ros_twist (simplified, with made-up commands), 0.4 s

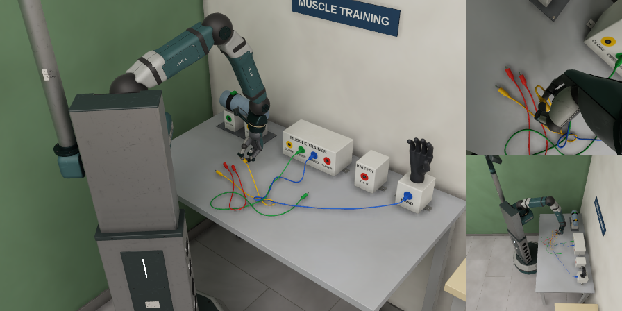R 292 -323 71, -46 58 -68, 44 -51 -74, 1, tips 18 34 106, 19 56 107, 7 45 63. Base. Camera -1363 -349 1228, 83 3 -56, 0 -100 -6

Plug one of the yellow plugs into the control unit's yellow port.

twist: {linear: {x: 0.004, y: -0.065, z: 0.008}, angular: {x: -0.09, y: -0.29, z: 1.52}}
gripper: {position: 0.000}
thumb: {thumb_x: 0.000, thumb_y: 0.003, thumb_z: -0.001}
index: {index_x: 0.002, index_y: -0.006, index_z: -0.004}
middle: {middle_x: 0.000, middle_y: 0.000, middle_z: 0.000}
cmd_vel: {linear: {x: 0.000, y: 0.000}, angular: {z: 0.000}}
